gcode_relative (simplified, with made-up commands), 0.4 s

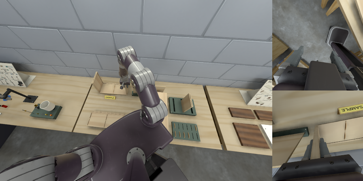R 471 -238 940, 5 -4 -100, 63 78 1, 19. L 105 463 1079, 0 0 -100, 1 -100 0, 94. Base. Head -34 60. Camera -3 -37 1737, 41 -28 -87, -57 -82 0

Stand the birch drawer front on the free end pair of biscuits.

T1 G91 G1 X0.1 Y0.1 Z-7.2 A0.0 B0.0 C0.0 S0.0
